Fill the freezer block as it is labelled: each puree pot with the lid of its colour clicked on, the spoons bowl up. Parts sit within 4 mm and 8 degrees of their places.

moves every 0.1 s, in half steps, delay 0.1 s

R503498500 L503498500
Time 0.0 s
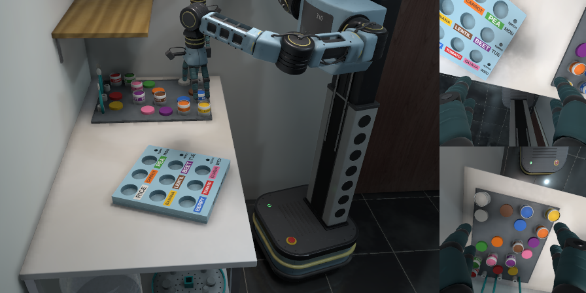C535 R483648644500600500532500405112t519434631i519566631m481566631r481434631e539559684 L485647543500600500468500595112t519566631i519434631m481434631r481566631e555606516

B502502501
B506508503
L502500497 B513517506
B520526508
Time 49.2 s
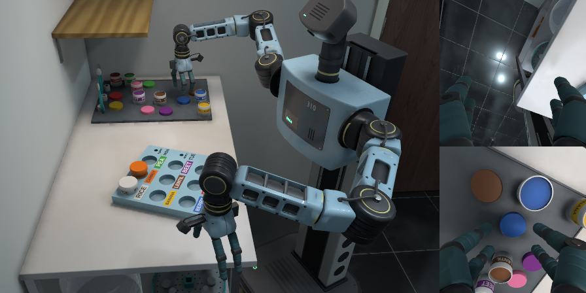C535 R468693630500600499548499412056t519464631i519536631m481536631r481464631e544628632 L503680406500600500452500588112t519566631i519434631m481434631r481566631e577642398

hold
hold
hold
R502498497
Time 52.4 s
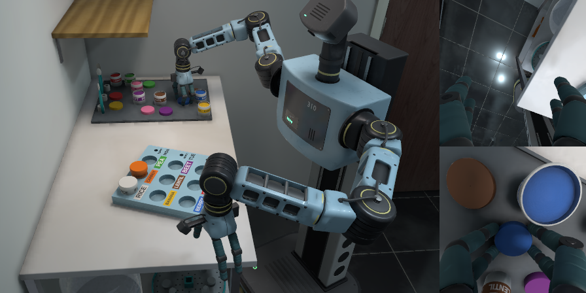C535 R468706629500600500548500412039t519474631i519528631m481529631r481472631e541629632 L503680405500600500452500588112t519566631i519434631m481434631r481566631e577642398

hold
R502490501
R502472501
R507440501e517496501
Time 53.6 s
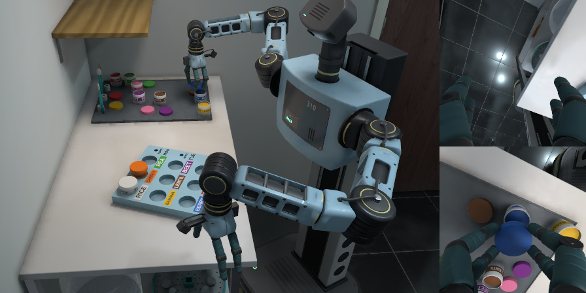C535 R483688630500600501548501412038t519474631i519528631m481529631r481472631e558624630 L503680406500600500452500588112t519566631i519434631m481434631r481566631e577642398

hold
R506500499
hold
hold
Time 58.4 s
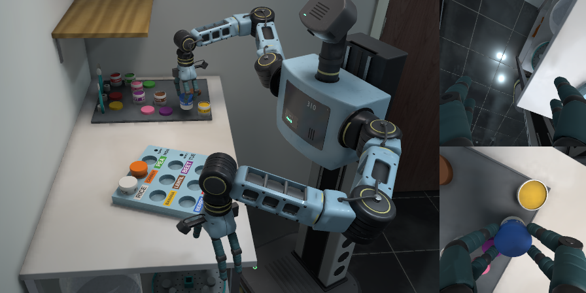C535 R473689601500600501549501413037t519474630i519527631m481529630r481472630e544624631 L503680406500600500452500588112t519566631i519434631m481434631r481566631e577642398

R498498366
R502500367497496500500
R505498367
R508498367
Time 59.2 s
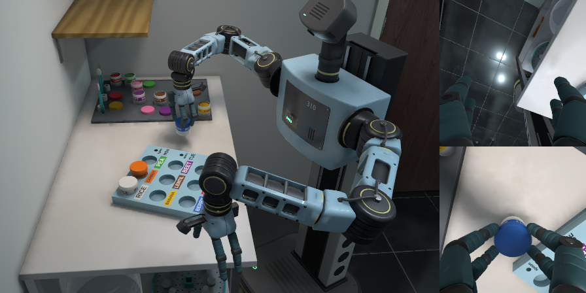C535 R473689555500600501551501414037t519474630i519527631m481529630r481472630e512639624 L503680406500600500452500588112t519566631i519434631m481434631r481566631e577642398

R514498366497498500500e398566397
R515498367
R515498367499496502500
R515498367e429524376
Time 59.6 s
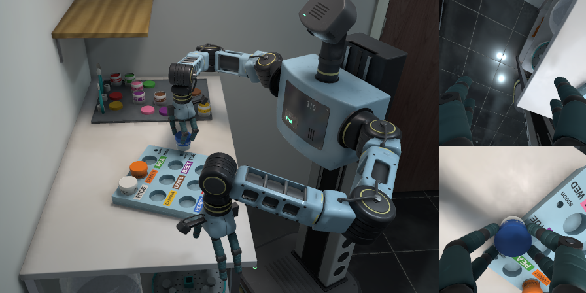C535 R475689533500600500552500415037t519474630i519527631m481529630r481472630e494651607 L503680406500600500452500588112t519566631i519434631m481434631r481566631e577642398

R516498366e439502376
R518498367497498500500e450482379
R517498368497498500500e460472382
R516500370497496500500e471474381
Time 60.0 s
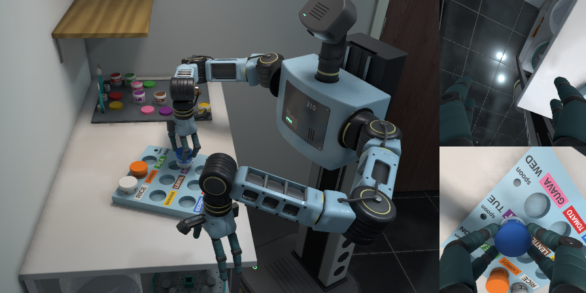C535 R478689510500600501553501415037t519474630i519527631m481529630r481472630e483653586 L503680405500600500452500588112t519566631i519434631m481434631r481566631e577642398

R516498370
R516500370
R515500374499498502500
R513500383
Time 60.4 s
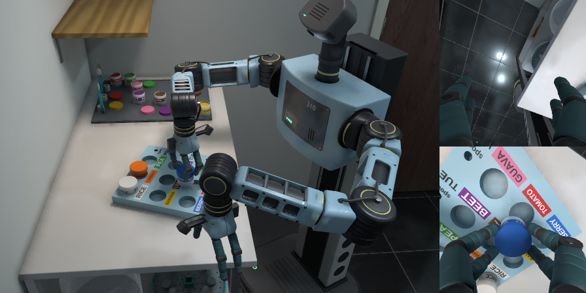C535 R480689487500600501554501416037t519474630i519527631m481529630r481472630e479649564 L503680405500600500452500588112t519566631i519434631m481434631r481566631e577642398

R510498409
R507498437497498500500
R503500467
R501500488
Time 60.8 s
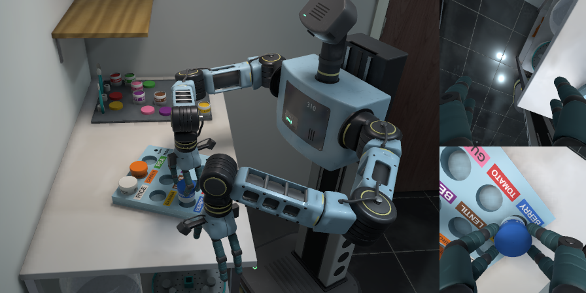C535 R482689471500600501555501417037t519474630i519527631m481529630r481472630e481648547 L503680405500600500452500588112t519566631i519434631m481434631r481566631e577642398

hold
hold
hold
hold
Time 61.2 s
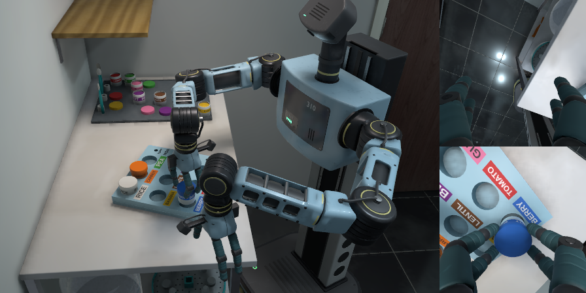C535 R482689470500600500556501417037t519474630i519527631m481529630r481472630e482648546 L503680405500600500452500588112t519566631i519434631m481434631r481566631e577642398

R499498504
hold
R499500504t500513497i500478493r500522494
hold
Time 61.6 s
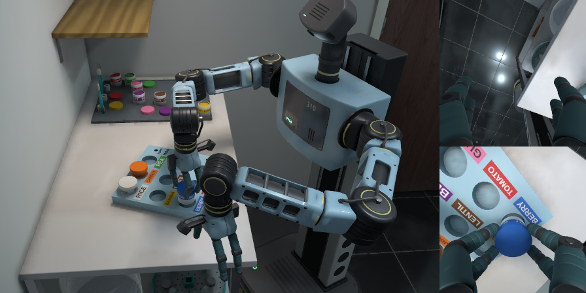C535 R482689471500600500556500417037t519474630i519527630m481529630r481472630e482648546 L503680405500600500452500588112t519566631i519434631m481434631r481566631e577642398

hold
hold
R502506504
R502514504
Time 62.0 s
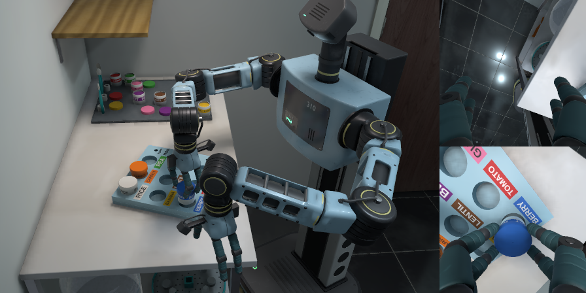C535 R481689471500600500556500417037t519474630i519527630m481528630r481472630e482648546 L503680405500600500452500588112t519566631i519434631m481434631r481566631e577642398

R503524502
R502528501
R502526501
R500522503
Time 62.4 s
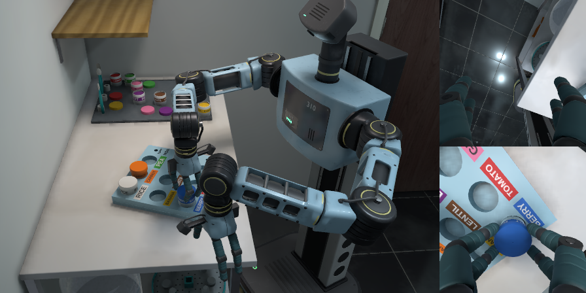C535 R482693471500600500556500417037t519474630i519527630m481528630r481472630e482650546 L503680405500600500452500588112t519566631i519434631m481434631r481566631e577642398

R500514503
hold
hold
hold
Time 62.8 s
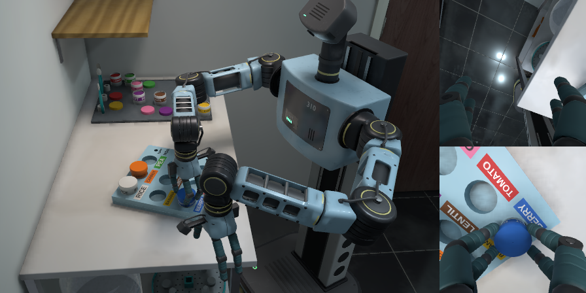C535 R482696471500600500556500417037t519474630i519527630m481528630r481472630e482651547 L503680405500600500452500588112t519566631i519434631m481434631r481566631e577642398

Rt500506499i500489497m500489498r500511498
Rt500501500i500501500m500501500r500501500
Rt500498500i500502500m500502500r500498500
Rt500496500i500504500m500504500r500496500
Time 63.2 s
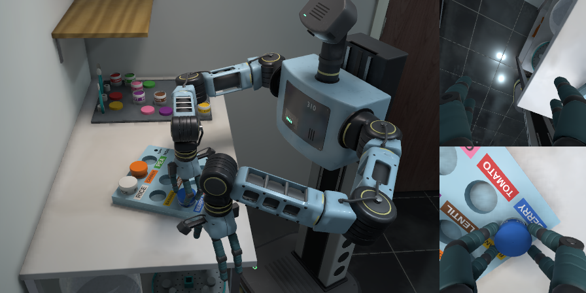C535 R482696471500600500556500417040t520473631i519529631m481530631r481471631e482651547 L503680405500600500452500588112t519566631i519434631m481434631r481566631e577642398

R502502501t500492500i500507500m500507500r500493500
Rt499491500i500508500m500508500r500493500
Rt499495500i500505500m500503500r500496500
hold
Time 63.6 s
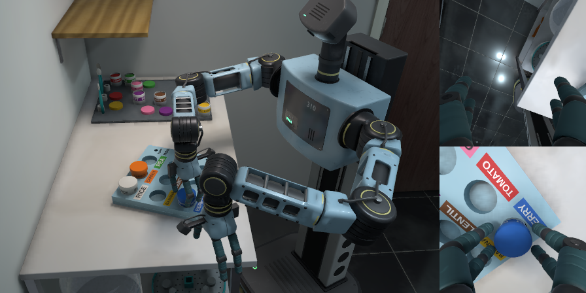C535 R481696471500600500556500417055t519464631i519535631m481537631r481464631e482651547 L503680405500600500452500588112t519566631i519434631m481434631r481566631e577642398

hold
hold
R502484504
R502470507
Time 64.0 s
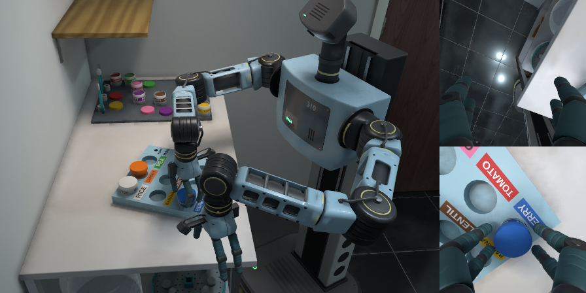C535 R482696471500600500556500417056t519464631i519536631m481536631r481464631e482651547 L503680405500600500452500588112t519566631i519434631m481434631r481566631e577642398

R501462518
R500462536
R500474568
R500486597
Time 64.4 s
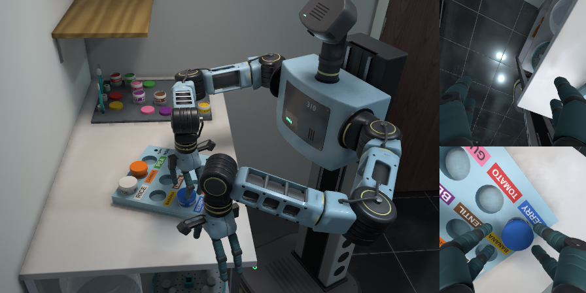C535 R481690474499600500556500417056t519464631i519536631m481536631r481464631e481649549 L503680405500600500452500588112t519566631i519434631m481434631r481566631e577642398

R500498620
R499500631
R500502637
R500502637
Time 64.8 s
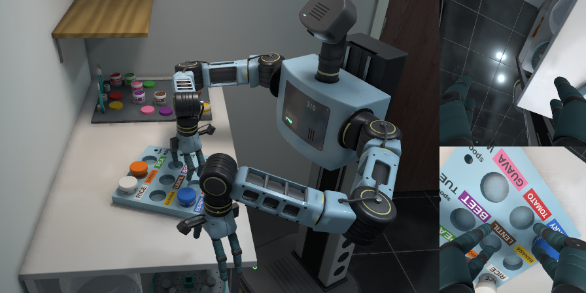C535 R481689494499600499556500417056t519464631i519536631m481536631r481464631e479650566 L503680405500600500452500588112t519566631i519434631m481434631r481566631e577642398

R500504637
R501504638
R501502638
R501502638
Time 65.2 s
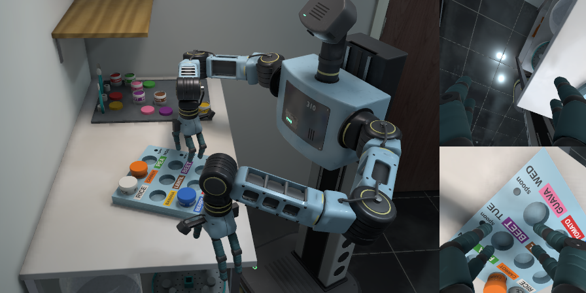C535 R481690517499600499556500417056t519464631i519536631m481536631r481464631e484650590 L503680405500600500452500588112t519566631i519434631m481434631r481566631e577642398

R501502635
R501502635
R501502635
R500502637
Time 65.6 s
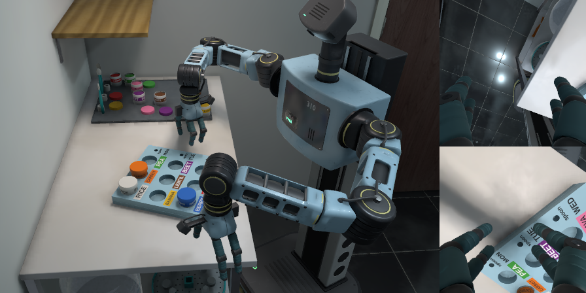C535 R480690540499600499556500417056t519464631i519536631m481536631r481464631e498646612 L503680406500600500452500588112t519566631i519434631m481434631r481566631e577642398

R500502637
R502502636
R501502635e623462548
R501502635e621468537
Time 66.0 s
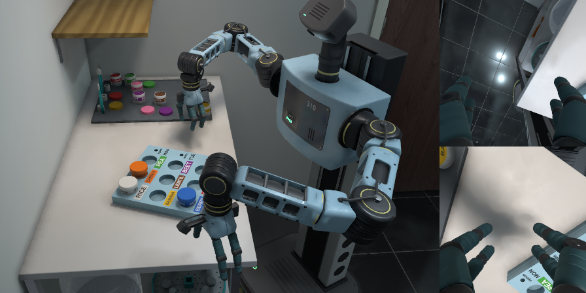C535 R480691563500600499556500417056t519464631i519536631m481536631r481464631e519637627 L503680406500600500452500588112t519566631i519434631m481434631r481566631e577642398

R501502635e611476524
R501502635e599482514
R502502634
R501502635
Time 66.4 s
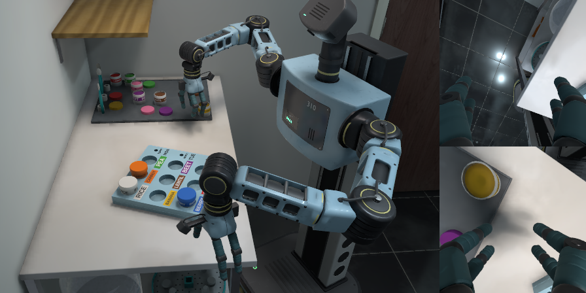C535 R480691586500600499556500417056t519464631i519536631m481536631r481464631e540632632 L503680406500600500452500588112t519566631i519434631m481434631r481566631e577642398

R501502635
R499502634e548494497
R501502635e535500497
R501502635e527502498
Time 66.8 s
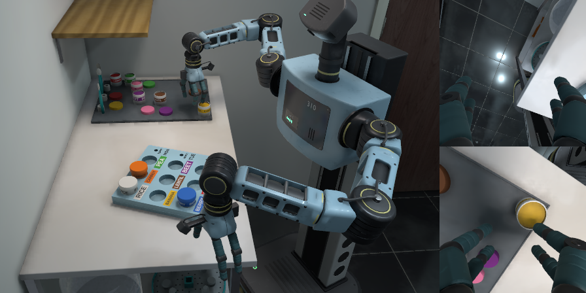C535 R479692609500600499556499417056t519464631i519536631m481536631r481464631e552630632 L503680406500600500452500588112t519566631i519434631m481434631r481566631e577642398

R501502635e514500498
R500502632e503502500
R500500630e494504501
R500500620e488508503
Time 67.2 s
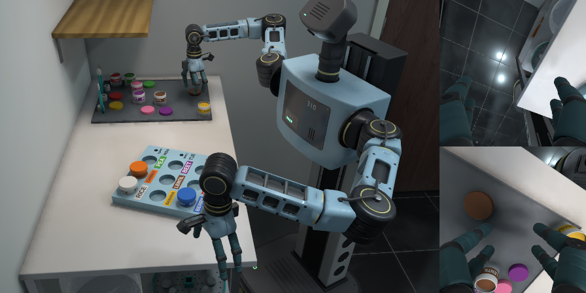C535 R479692632500600499556499417056t519464631i519536631m481536631r481464631e556631632 L503680406500600500452500588112t519566631i519434631m481434631r481566631e577642398

R502500595
R501500567
R500500536
hold
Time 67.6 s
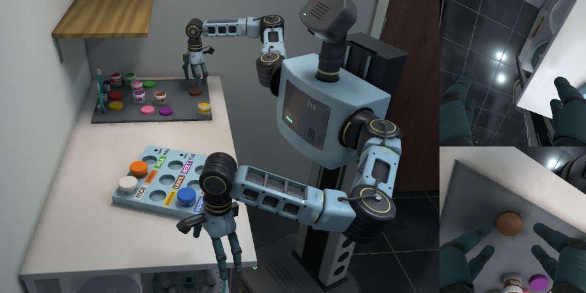C535 R479693648500600499556500417056t519464631i519536631m481536631r481464631e554632632 L503680406500600500452500588112t519566631i519434631m481434631r481566631e577642398

hold
hold
hold
hold
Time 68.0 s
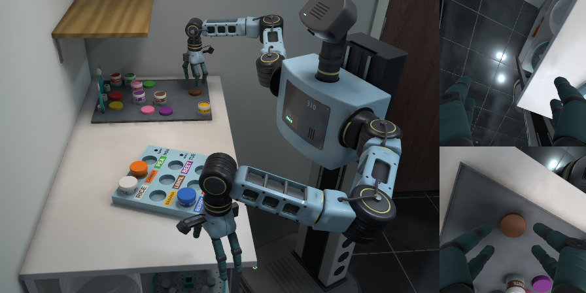C535 R479693649500600500556500417056t519464631i519536631m481536631r481464631e554632632 L503680406500600500452500588112t519566631i519434631m481434631r481566631e577642398

hold
R502498497
hold
hold
